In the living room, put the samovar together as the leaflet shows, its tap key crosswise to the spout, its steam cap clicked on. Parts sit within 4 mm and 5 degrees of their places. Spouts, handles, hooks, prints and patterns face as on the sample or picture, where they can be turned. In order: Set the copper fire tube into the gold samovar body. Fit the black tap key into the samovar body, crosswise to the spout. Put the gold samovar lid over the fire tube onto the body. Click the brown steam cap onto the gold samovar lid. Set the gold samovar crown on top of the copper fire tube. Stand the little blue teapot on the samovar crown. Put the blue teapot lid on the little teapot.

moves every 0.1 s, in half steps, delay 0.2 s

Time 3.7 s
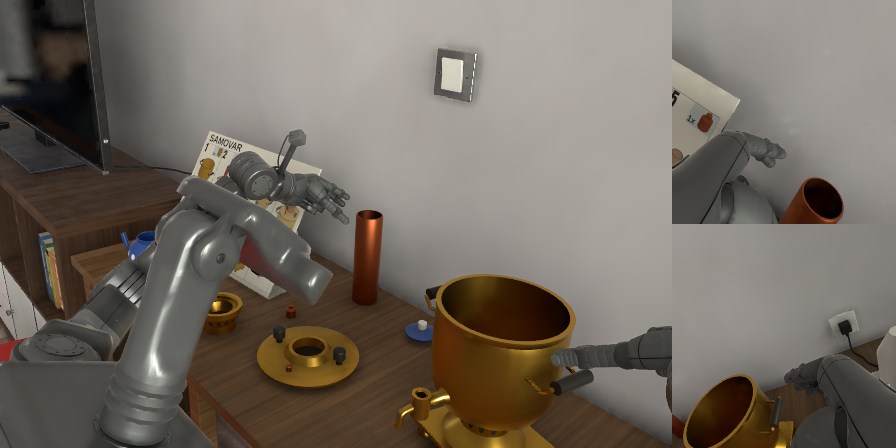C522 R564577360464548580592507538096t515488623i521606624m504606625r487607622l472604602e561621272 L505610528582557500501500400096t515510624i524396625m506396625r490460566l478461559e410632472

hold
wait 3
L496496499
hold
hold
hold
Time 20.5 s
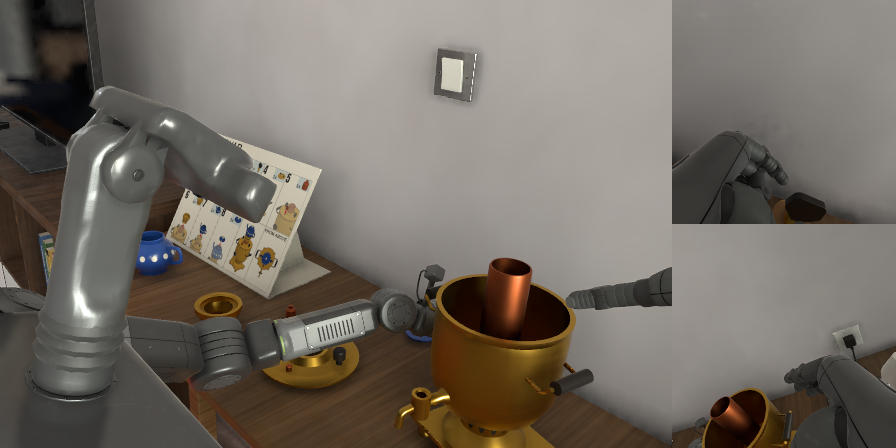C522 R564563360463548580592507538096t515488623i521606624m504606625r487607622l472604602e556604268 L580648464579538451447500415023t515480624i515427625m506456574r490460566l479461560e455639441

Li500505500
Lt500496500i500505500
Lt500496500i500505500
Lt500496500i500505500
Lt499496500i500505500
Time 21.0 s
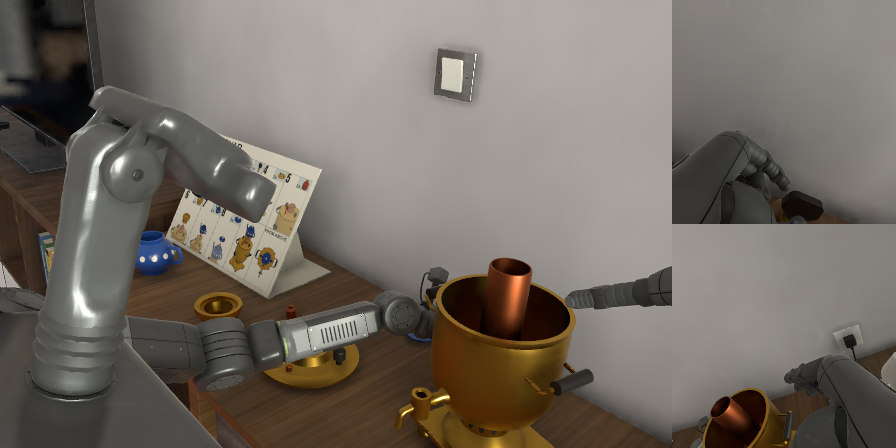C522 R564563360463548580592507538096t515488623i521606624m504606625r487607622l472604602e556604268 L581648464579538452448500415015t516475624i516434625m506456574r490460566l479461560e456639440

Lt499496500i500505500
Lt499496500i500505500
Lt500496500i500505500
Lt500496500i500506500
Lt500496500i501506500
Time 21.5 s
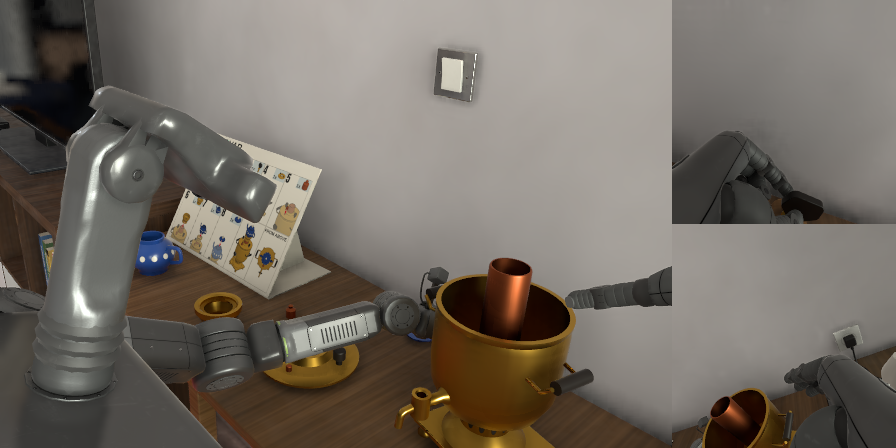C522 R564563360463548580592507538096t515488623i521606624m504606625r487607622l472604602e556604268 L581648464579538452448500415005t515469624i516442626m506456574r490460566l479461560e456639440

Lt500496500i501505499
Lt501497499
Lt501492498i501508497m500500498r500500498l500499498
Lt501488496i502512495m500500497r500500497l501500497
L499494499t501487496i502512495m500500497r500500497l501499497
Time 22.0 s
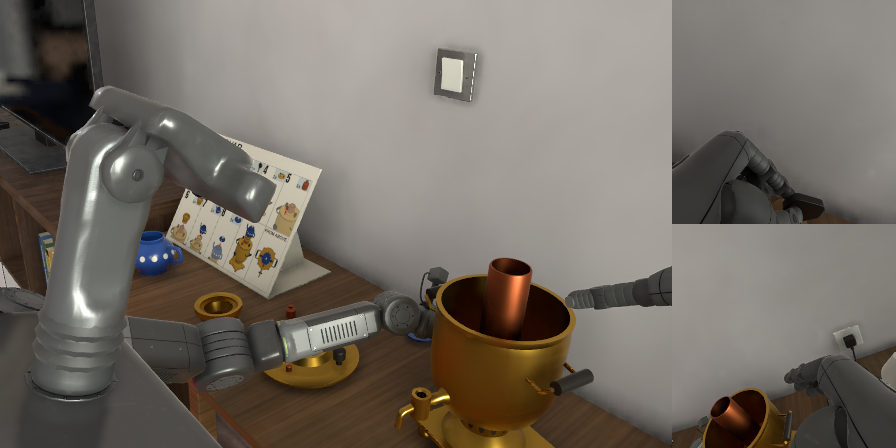C522 R564563360463548580592507538096t515488623i521606624m504606625r487607622l472604602e556604268 L581648464579538452448500415000t515466625i516446626m506456574r490460566l479461560e456639440

L499476499t501487496i502512496m500500497r500500497l501499497
L497454500m500500497r500500497
L496428501499502499500m500500497r500500497l500500498e501472518
L489416503m500500497r500500497l500500498
L460420508500504500500
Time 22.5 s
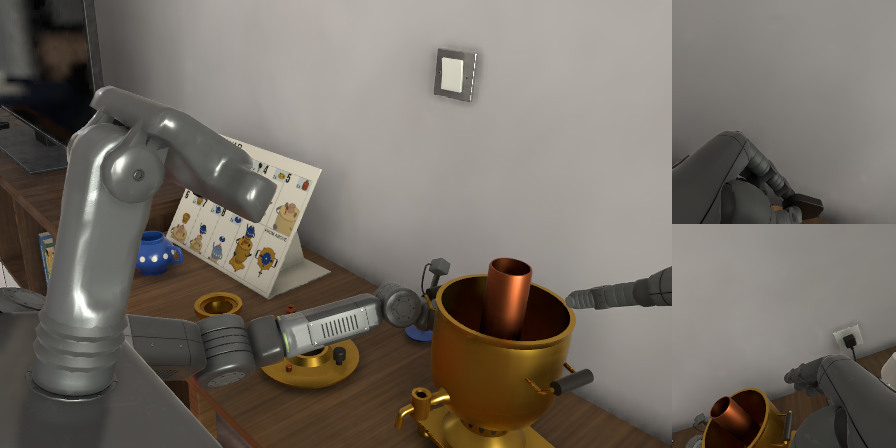C522 R564563360463548580592507538096t515488623i521606624m504606625r487607622l472604602e556604268 L581643464579538451448500415000t515465624i516447626m506456569r490460561l479460555e456638440

L429434513500508500500t502487496m500500497r500499497l500499498
R496498501 L409444519499510499500
L407450516499508499500m500500497l500499498
L404452513500508500500m500499498r499499499
L402452509500510500500
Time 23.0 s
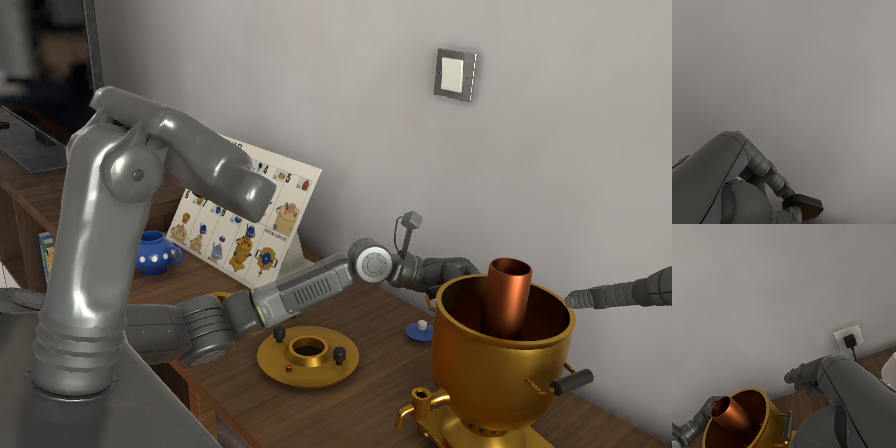C522 R564563360463548580592507538096t515488623i521606624m504606625r487607622l472604602e556604268 L566625467576537447443500418000t515465624i516448626m506456565r491459557l479459552e446635449

L402452503499510499500e423494530
L404454496499510499500m500500499r500498499e422492526
L405452486499510499500
L408454472500512500500
L420458453500512500500
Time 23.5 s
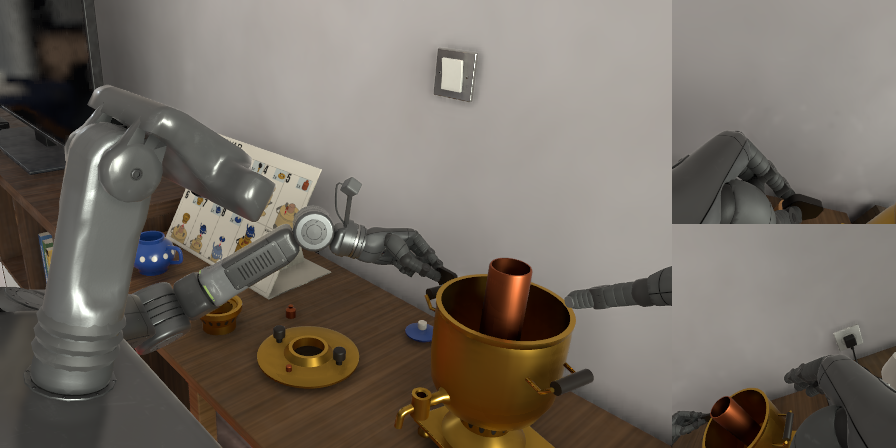C522 R564563360463548580592507538096t515488623i521606624m504606625r487607622l472604602e555604267 L542613467573537442438500422000t515465624i516448626m506455563r490457556l478458551e426635458

L434462433499512499500
L450470415499512499500
L467478404499510499500
L484486398499510499500
L497496397500510500500
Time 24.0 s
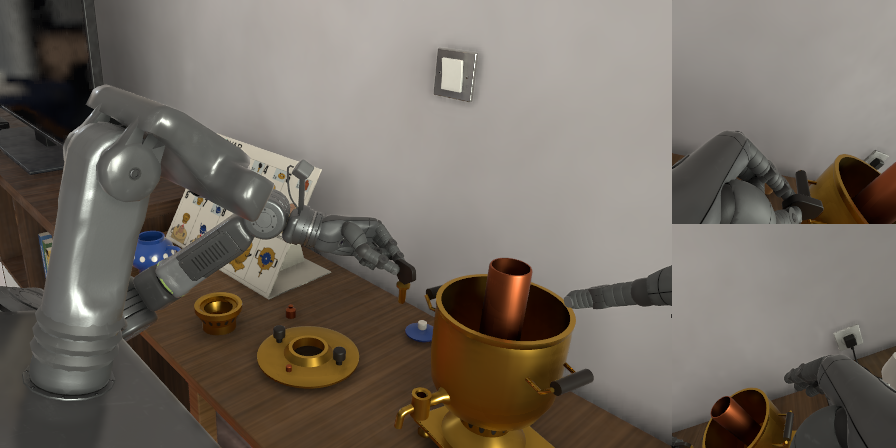C522 R564563360463548580592507538096t515488623i521606624m504606625r487607622l472604602e555604267 L524604451567536435431500428000t515465624i516448626m506455563r490457556l478458551e411634460

L505502397500508500500
L511506403499506499500
L515512412499506499500
L515514427500506500500
L512518441500506500500
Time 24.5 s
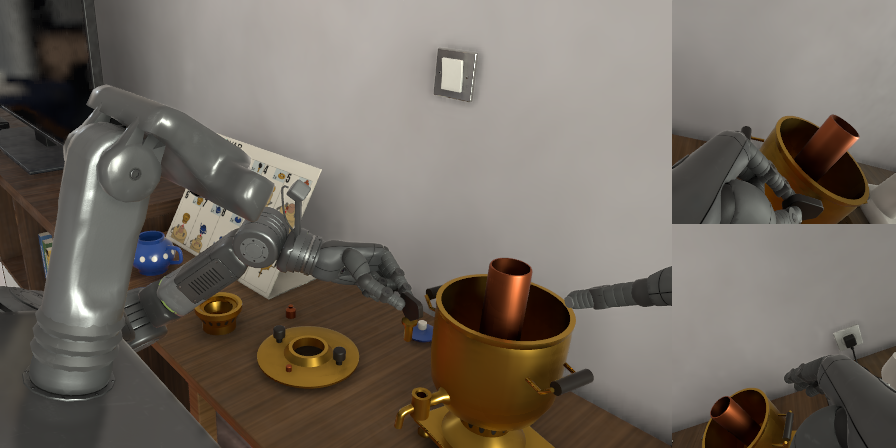C522 R564563360463548580592507538096t515488623i521606624m504606625r487607622l472604602e555604268 L525604424563536431426500433000t515465624i516448626m506455563r490457556l478458551e416637458

L510520453e519516487
L507522468
L502520482500502500500
L500512492
L499502499
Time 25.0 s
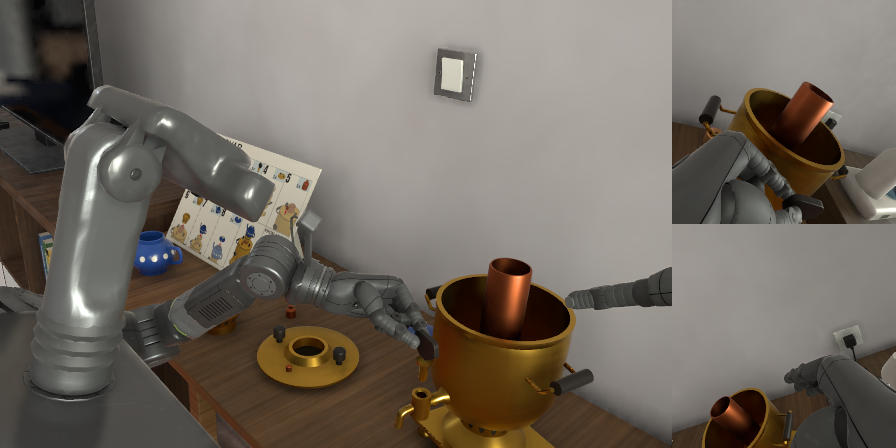C522 R564563360463548580592507538096t515488623i521606624m504606625r487607622l472604602e555604268 L528610411561536429424500435000t515465624i516448626m506455563r490457556l478458551e423642454

hold
hold
hold
L497504503494500500500
L497510503489502500500
L497516503490502501500
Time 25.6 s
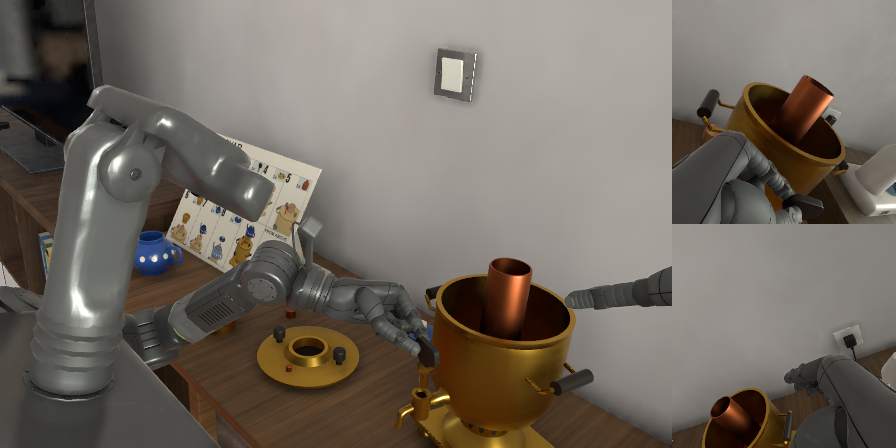C522 R564563360463548580592507538096t515488623i521606624m504606625r487607622l472604602e555604268 L528611411560535429424500435000t515465624i516448626m506455563r490457556l478458551e423643453

L497518500t503486496
L497520500
L497524500
L497524500
L497520500
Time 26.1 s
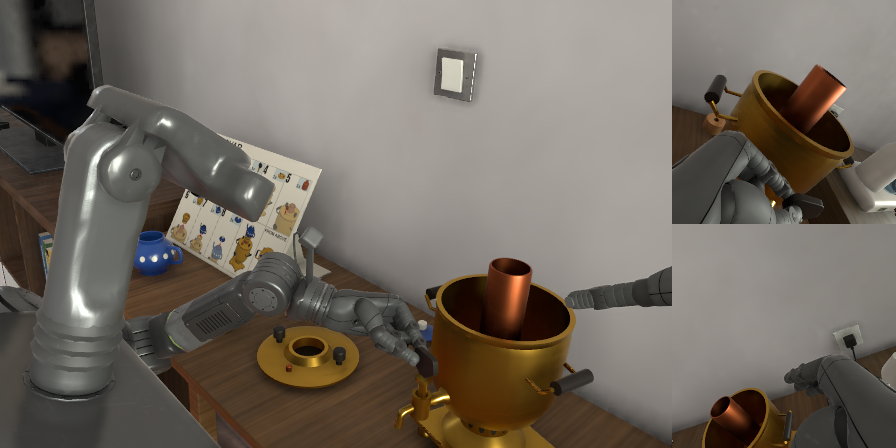C522 R564563360463548580592507538096t515488623i521606624m504606625r487607622l472604602e555604268 L528616411559532426423496436000t515465625i516447626m506455563r490457556l478458551e420646452

L497516500
L497512500
L497506500
hold
hold
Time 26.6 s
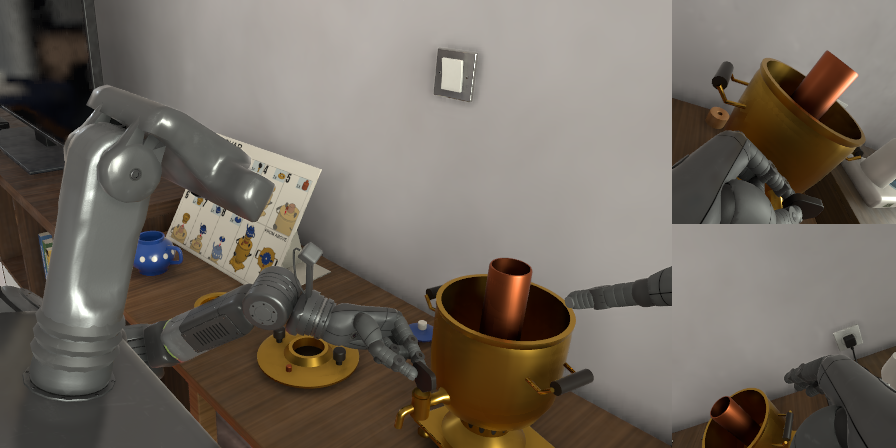C522 R564563360463548580592507538096t515488623i521606624m504606625r487607622l472604602e555604268 L528621411559532426423496436000t515465625i516447626m506455563r490457556l478458551e417649450

hold
hold
L499500501
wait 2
Lt501490497i501509497
Lt500497499i500503499
L497498503t500501500i500499500
Lt500501500i500499500
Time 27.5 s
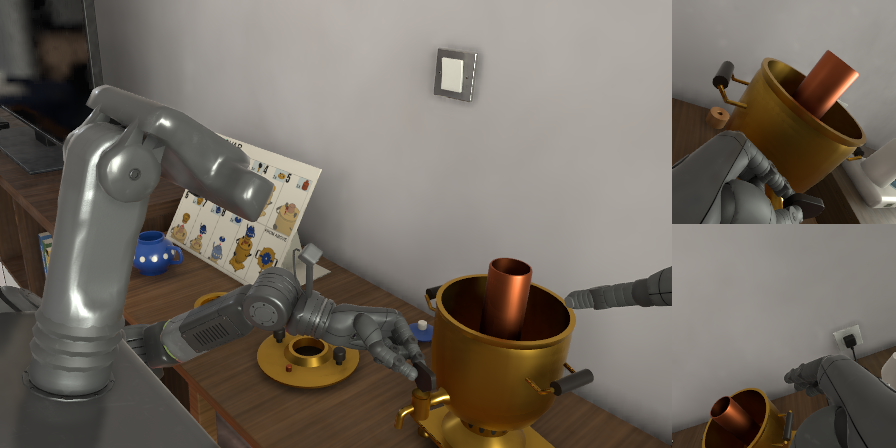C522 R564563360463548580592507538096t515488623i521606624m504606625r487607622l472604602e555604268 L528621411559532426423496436000t516465625i516447626m506455563r490457556l478458551e417649450

Lt500501500i500498500
L497498500t500502500i500498500
Lt500505500i499493500m500500502r500501501l500501501
Lt500506500i499491500r500500503l500501504
Lt500503500m500501507r500501504l500501503
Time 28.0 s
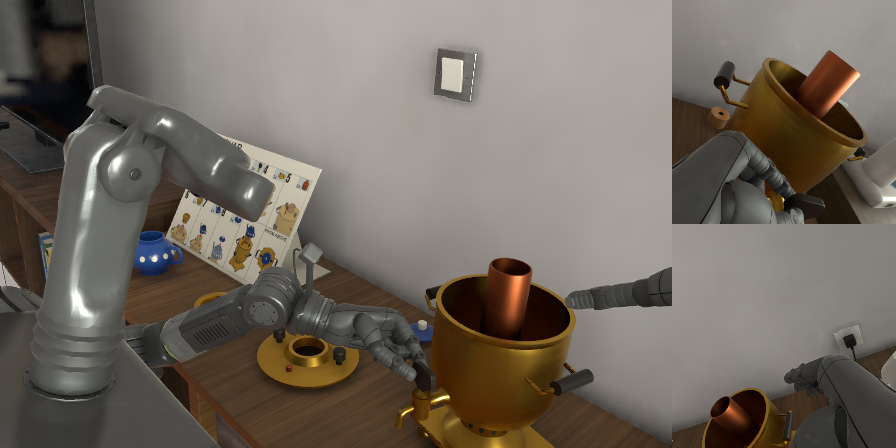C522 R564563360463548580592507538096t515488623i521606624m504606625r487607622l472604602e555604268 L528621411559532426423496436003t516468625i516445626m506455563r490457556l478458551e417649450

Lt499499500m500501504r500503504l501501505
L491494508t500497500m500502505r500502505l501501504
L480486522m500501504r500500504l501501504
L470478538r500499503l500500502
L460472551504500501500i500501499m500500502r500500502l500500501
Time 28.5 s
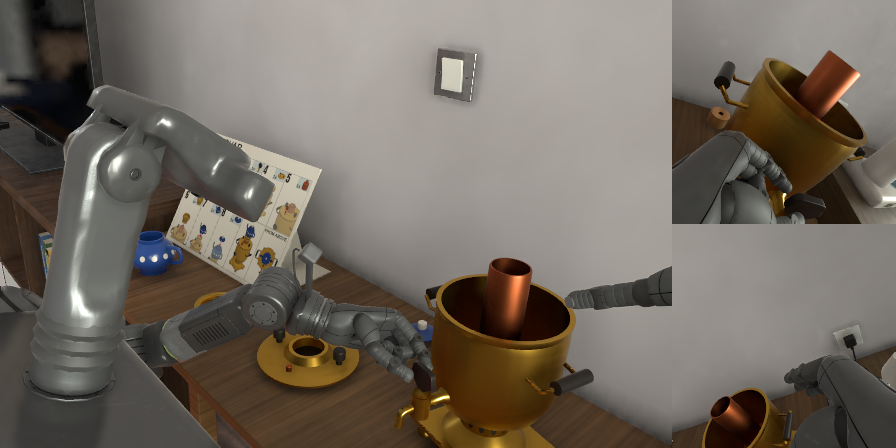C522 R564563360463548580592507538096t515488623i521606624m504606625r487607622l472604602e555604268 L528621412559532426423496436010t515471625i515436626m506457569r490460562l479461557e416649450

L457480556510500507500m500499502l500500501
L461496555520500514500r500501501
L466512553525500520500
L466520556528500523500m500500501r500500501
L464526558528502523500m500500501
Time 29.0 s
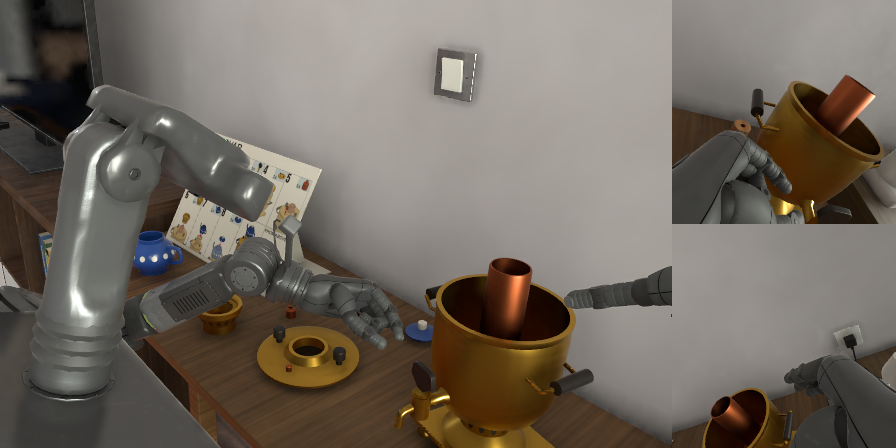C522 R564563360463548580592507538096t515488623i521606624m504606625r487607622l472604602e555604268 L519618425558540429423496436008t515470625i516437625m506457573r490460565l479461560e406640457

L463528559528502523500
L464528558528500523500
L464528558531500523500
L464528560531500523500
L464526560528500523500
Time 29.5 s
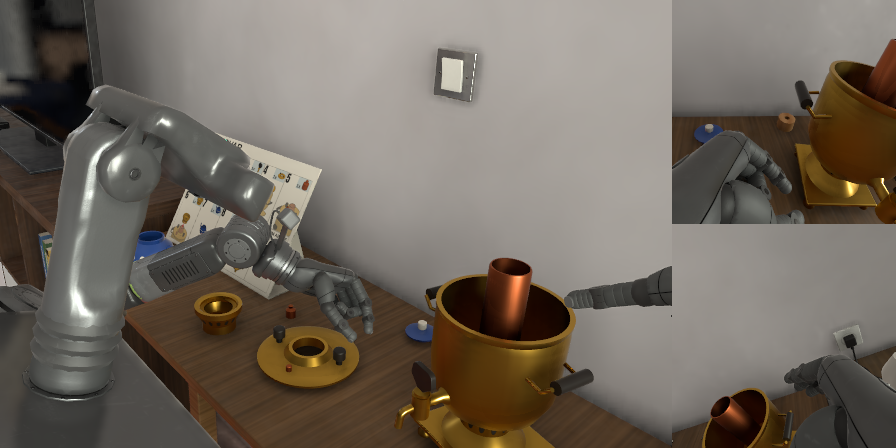C522 R564563360463548580592507538096t515488623i521606624m504606625r487607622l472604602e555604268 L509626440546568443424497435008t515470625i516437625m506457574r490460566l479461560e398630462

L463526559528500523500
L464526558529500522500e483474505
L464526558529500522500
L467526555527500521500
L471524548525500520500
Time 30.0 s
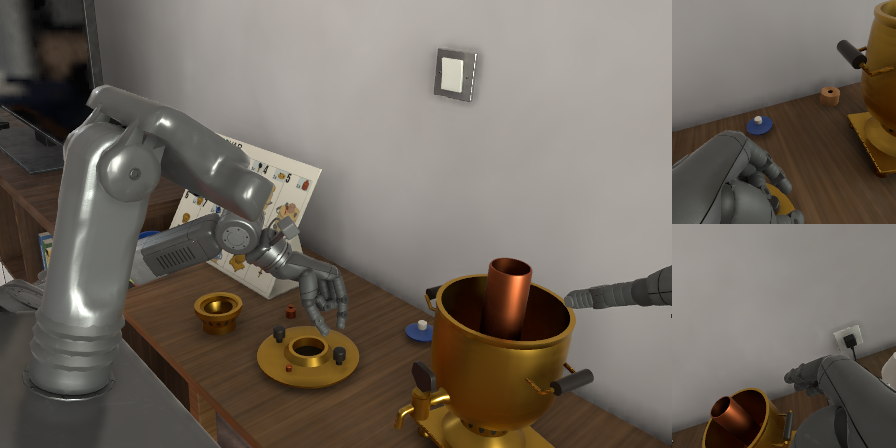C522 R564563360463548580592507538096t515488623i521606624m504606625r487607622l472604602e555604268 L499634457530588464424499435008t515470625i516437625m506457574r490460566l479461560e393623463

L474522542522500517500
L477518534520500514500
L483518525518500513500
L490514515514500511500
L494514506511500509500
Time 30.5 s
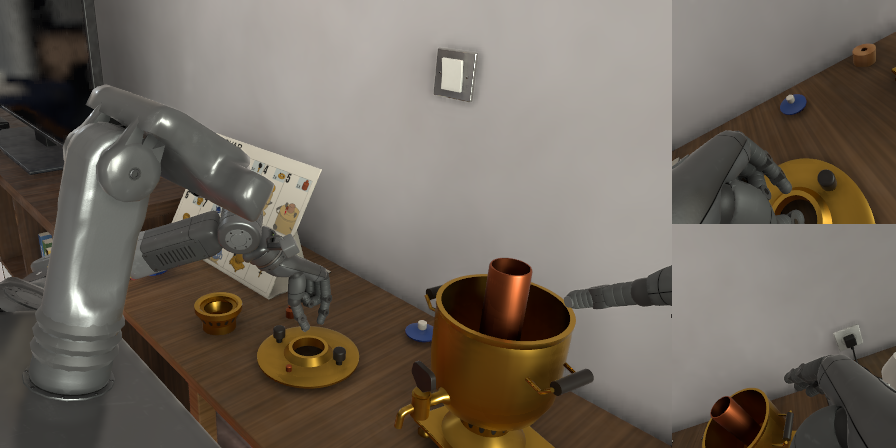C522 R564563360463548580592507538096t515488623i521606624m504606625r487607622l472604602e555604268 L492641470514598484424500435008t515470625i516437625m506457574r490460566l479461560e391620464

L497508503507500504500
hold
hold
hold
hold
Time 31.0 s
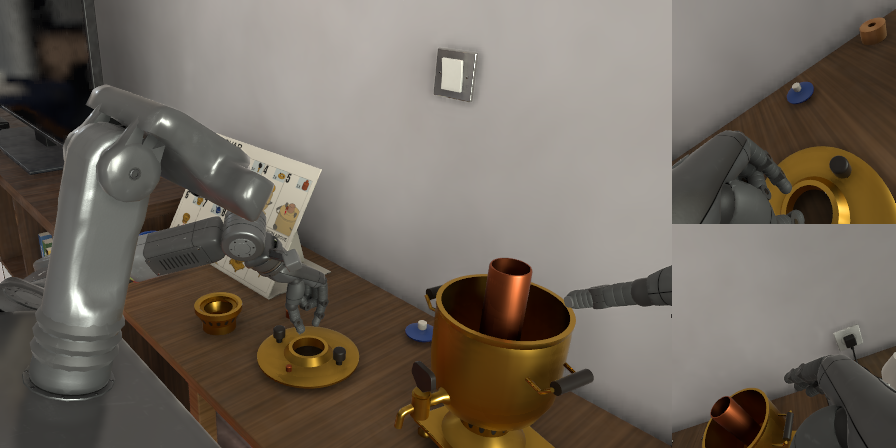C522 R564563360463548580592507538096t515488623i521606624m504606625r487607622l472604602e555604268 L490644473507599492424500435008t515470625i516437625m506457574r490460566l479461560e392620464

hold
L500498497
hold
hold
L499498499
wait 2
Lt499504501i499493502m500500504r500500501
Lt499517502i500482503m499498519r500502512l501501504
Lt500531501i500468501m497478542r498492537l501500525
Lt500535497i504469498m496445544r497460553l497477546
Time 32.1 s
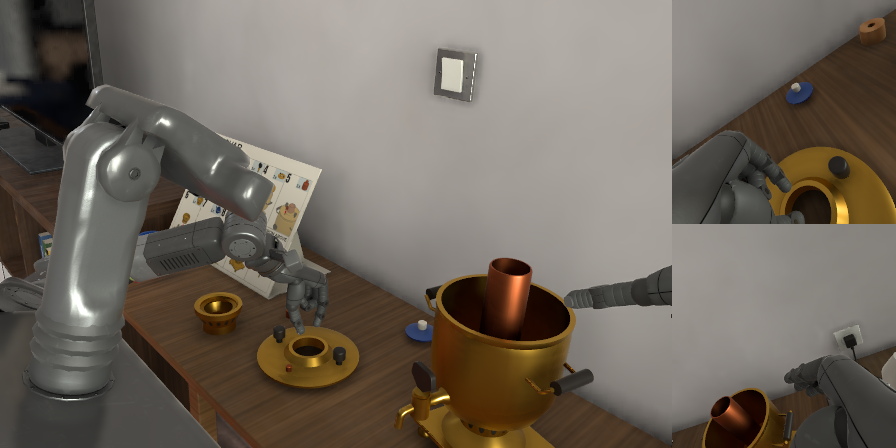C522 R564563360463548580592507538096t515488623i521606624m504606625r487607622l472604602e555604268 L490645473507599492424500435013t515472625i515432627m506457577r490460567l479461560e392620464

Lt501526496i506477496m499447528r497434539l492442538
Lm501465507r499451516l492439515
Lm501483500r501476500l497464497
Lr500489498l500487495
L499500499t500498501i500503501m500503500r500499499l500499500
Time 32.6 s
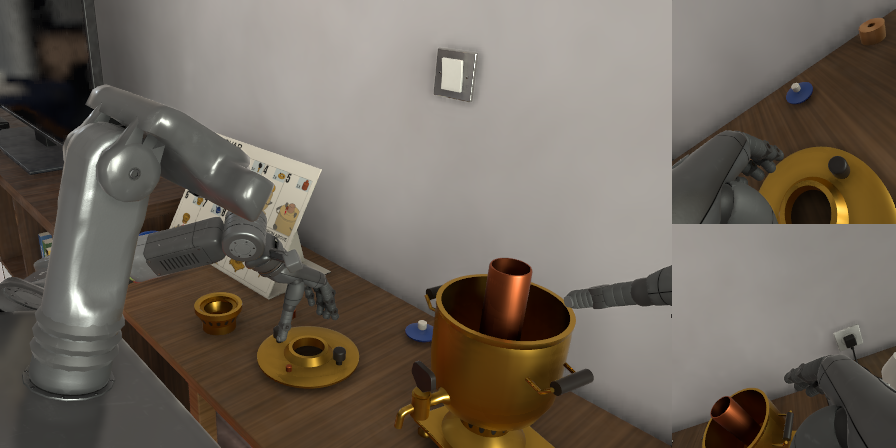C522 R564563360463548580592507538096t515488623i521606624m504606625r487607622l472604602e555604268 L490645473507599492424500435096t515512623i521395624m504401626r487402623l472405607e392620464

L499516499t500492501i500505501m500504499r500503499l500501501
L500532497t500496501i500505501m500504500l500499500
L500538497501502501500t500495501i500502500m500502500l500501500
L501538496m500502500
L501530496500500500500
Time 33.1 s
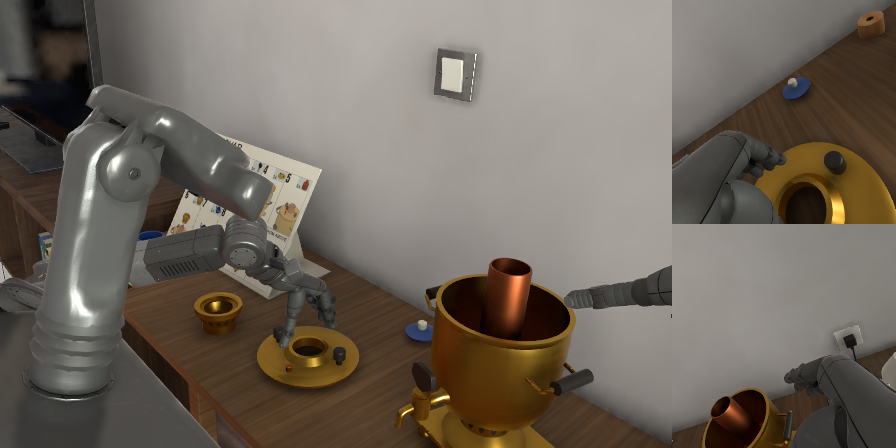C522 R564563360463548580592507538096t515488623i521606624m504606625r487607622l472604602e555604268 L490649473507599492424500435091t515507624i521403627m504400625r488401621l472400605e392621463

L499522496
L499510499
Lt500502499i500493498
Lt500497501i500495499m500502500
Lt500499500i500494498m500501500
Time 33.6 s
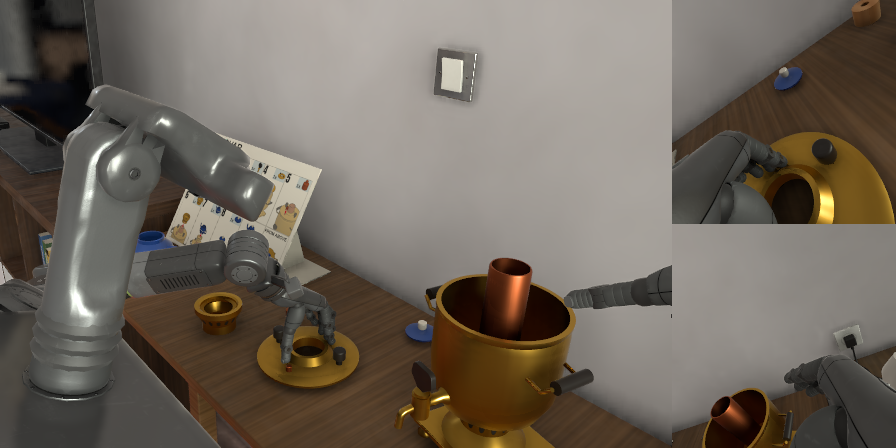C522 R564563360463548580592507538096t515488623i521606624m504606625r487607622l472604602e555604268 L491656472507599492424500435087t515505625i521405627m504401625r488401621l473404607e391624462

Lt500497500i500502499m500503500r500503500l500499500
Lt500493499i500509499m500508500r500508500l500503502
L501498499t500490499i500511499m500512500r500513500l500509502
Lt500490500i500511500m500512500r500512500l500511502
Lt499493500i500512500m500499500r500512500l500511501
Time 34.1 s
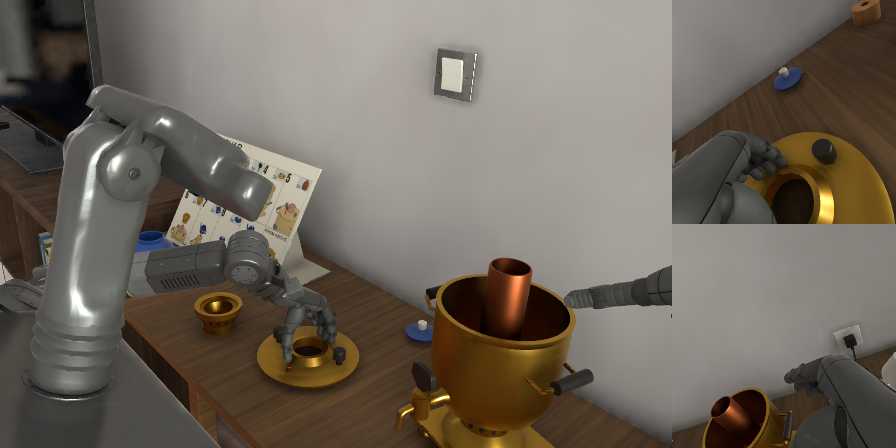C522 R564563360463548580592507538096t515488623i521606624m504606625r487607622l472604602e555604268 L491656472507599492424500435076t515499625i521407625m504408625r488407621l473407608e391624462

Lt500492501i500504501m500501500r500503500l500501499
Lt501477499i500509500m500505499
Lt502463495i500516499m500510499r500499500
Lt502461494i500520499m500511499r500504500
Li499521498r500506500
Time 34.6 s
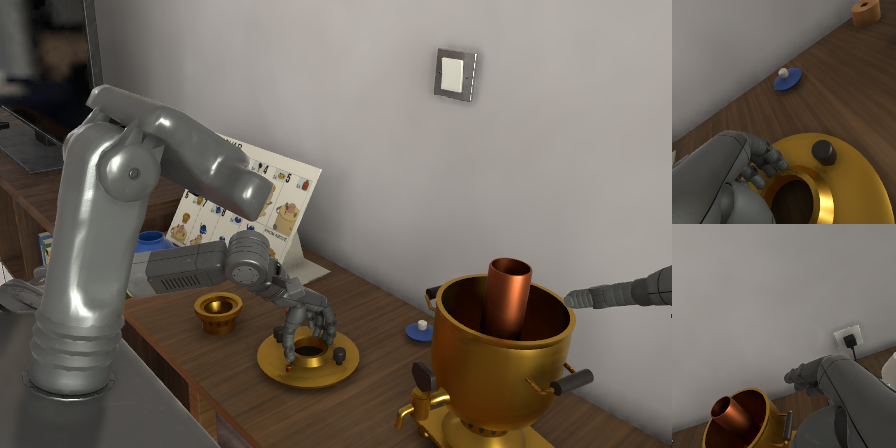C522 R564563360463548580592507538096t515488623i521606624m504606625r487607622l472604602e555604268 L491656472507599492424500435069t515495625i521412626m504411625r487417621l473415609e391624462

Lm501512498
Lt502463493l500501500
Lm501512499
L499496499
L499478499
L500454497500502500500
L506426489500506500500
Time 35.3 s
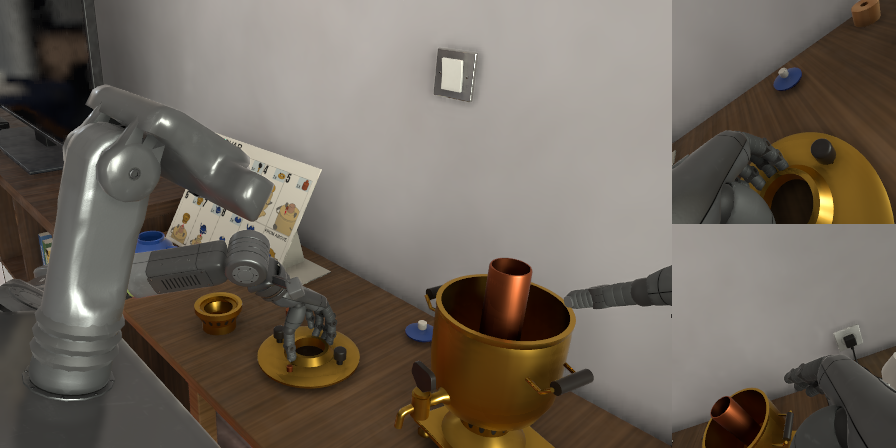C522 R564563360463548580592507538096t515488623i521606624m504606625r487607622l472604602e555604268 L491655472506599492424500435068t516494625i521412625m504411625r487418622l473416609e391624462

L514408480500508500500
L520400475500508500500e547470516
L523398472500508500500t500463493r501505499e552466516
L526398469500508500500
L529398466500508500500
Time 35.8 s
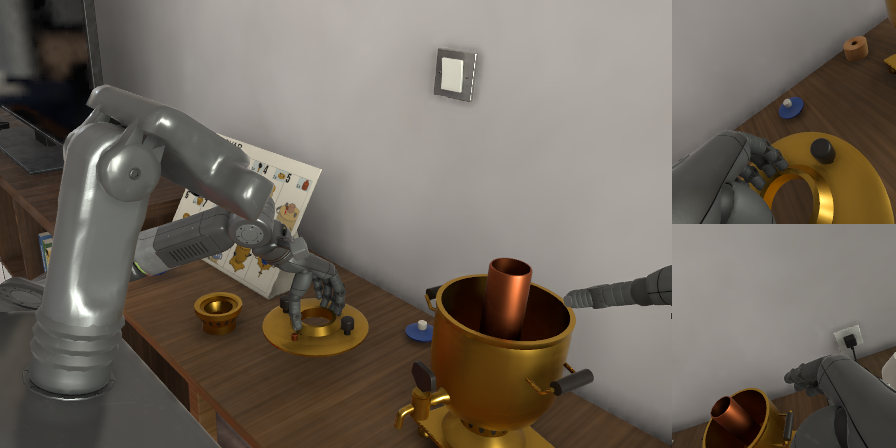C522 R564563360463548580592507538096t515488623i521606624m504606625r487607622l472604602e555604268 L494635468506599492420500440068t516494625i521412625m504411625r487418622l473416609e398619465

L533398465500508500500
L534398464500510500500
L537400464500510500500
L540404464501510499500
L546406461501510499500e572436488
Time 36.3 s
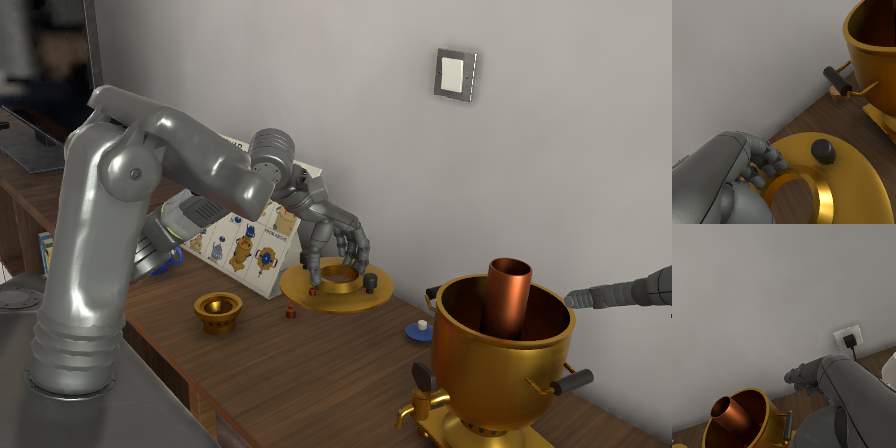C522 R564563360463548580592507538096t515488623i521606624m504606625r487607622l472604602e555604268 L503609459505599491416499446068t516494625i521412625m504411625r487417621l473416609e417609467

L548410458500512500500e561422485
L553414457500512500500e560422478
L558418457499512499500e570432468
L564424454499514499500e575440460
L570434451501514499500e573446454
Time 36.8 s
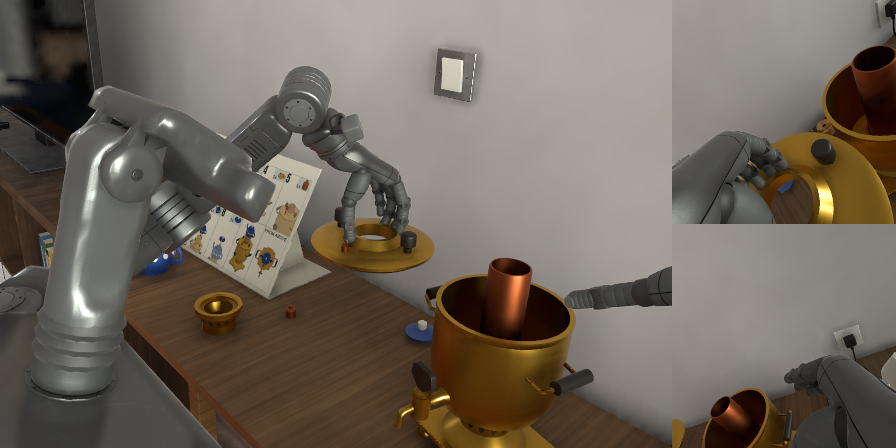C522 R564563360463548580592507538096t515488623i521606624m504606625r487607622l472604602e556604268 L516586448504600491411499455068t516494625i521412625m504411625r487417621l473416609e435591464

L575444448501516499500
L580456447500516497500
L581472446499516499500e563460441
L580486447501516499500e553462443
L574498450501516499500t499463493e549474444
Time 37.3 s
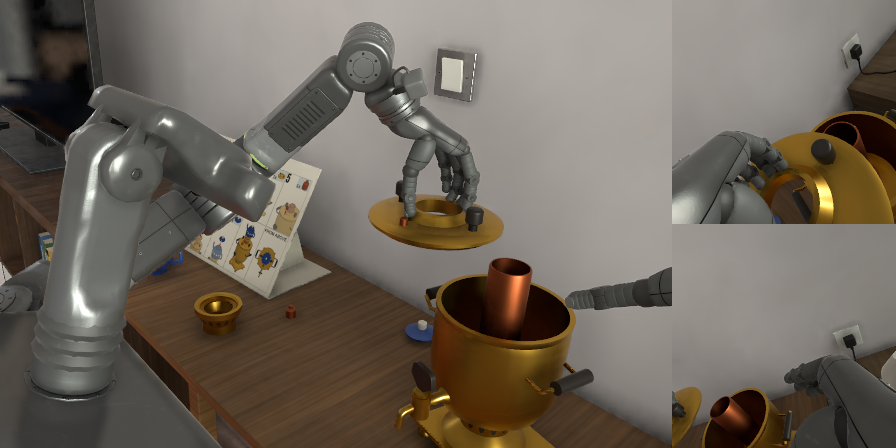C522 R564563360463548580592507538096t515488623i521606624m504606625r487607622l472604602e555604267 L537572435503599490405499468068t516494625i521412625m504411625r487417621l473416609e454576451

L565510455500514497500e543488452
L551516464500512497500
L540522472499510499500
L526522480499508499500
L513520487501506499500
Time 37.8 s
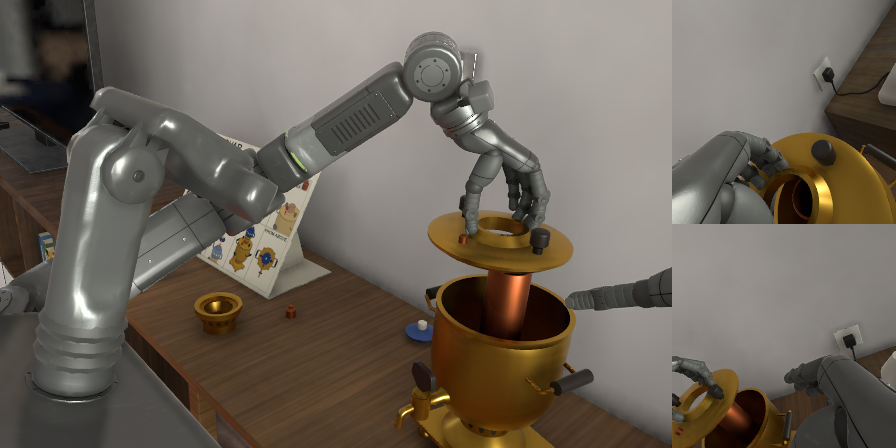C522 R564563360463548580592507538096t515488623i521606624m504606625r487607622l472604602e556604268 L555574423501599490402499481068t514494624i521412625m504411625r487417621l473416609e466570438

L503510494501504499500
hold
hold
hold
hold
L496498501t502463493r501506500
